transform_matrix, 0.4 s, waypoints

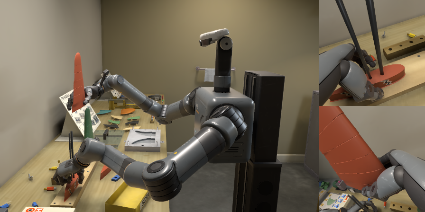R 624 -161 337, -2 92 -39, 100 4 4, 25, tips 20 27 125, 26 69 124, 6 69 123, -17 94 121. L 635 13 57, -2 -42 -91, -100 5 0, 52, tips 17 -13 124, 27 -81 125, 6 -81 124, -13 -40 67. Base. Camera 363 1148 610, -6 -98 -21, -100 6 2
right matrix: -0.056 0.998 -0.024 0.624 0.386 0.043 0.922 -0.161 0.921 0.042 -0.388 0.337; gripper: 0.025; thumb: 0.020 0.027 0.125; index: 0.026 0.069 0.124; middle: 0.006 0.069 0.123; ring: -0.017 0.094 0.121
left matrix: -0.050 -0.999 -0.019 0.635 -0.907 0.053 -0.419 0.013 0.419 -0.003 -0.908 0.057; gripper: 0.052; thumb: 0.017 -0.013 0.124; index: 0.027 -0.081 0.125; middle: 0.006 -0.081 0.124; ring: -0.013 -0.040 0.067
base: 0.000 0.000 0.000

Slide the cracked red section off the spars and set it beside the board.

right matrix: -0.049 0.998 -0.026 0.622 0.391 0.044 0.919 -0.183 0.919 0.035 -0.393 0.341; gripper: 0.010; thumb: 0.023 0.050 0.118; index: 0.025 0.059 0.121; middle: 0.006 0.059 0.120
left matrix: -0.047 -0.999 -0.023 0.634 -0.911 0.052 -0.410 0.013 0.411 0.001 -0.912 0.057
